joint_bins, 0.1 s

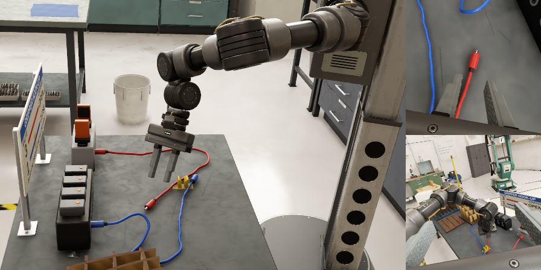R joints 114 26 -72 144 -32 -33 -44, 330 81 531, 24 97 -7, 97 -24 3, 110. L joints 98 56 -125 103 -80 -27 37, 468 559 67, 11 50 -86, 98 -21 0, 32. Torso joints 731. Camera 209 1582 766, 13 -87 -48, -98 -19 8

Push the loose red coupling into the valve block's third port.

129 127 128 128 128 127 129 255 127 132 129 125 134 129 118 64 128
